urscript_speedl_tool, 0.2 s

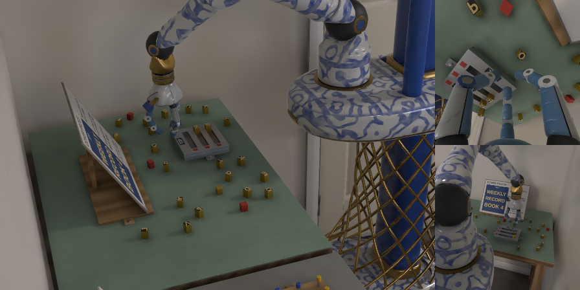R -179 927 1721, 0 100 4, -57 -3 82, 30, tips 0 -23 147, 20 12 147, -20 11 146. Base. Camera 990, -2 50 87, 100 5 0

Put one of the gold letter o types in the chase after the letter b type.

speedl(in_tool([0.136, 0.016, 0.046, 0.07, 0.05, -0.31]), a=5)
rq_move(200)
set_thumb([0.000, 0.000, 0.000])
set_index([0.000, 0.000, 0.000])
set_middle([0.000, 0.000, 0.000])
set_base([0.000, 0.000, 0.00])
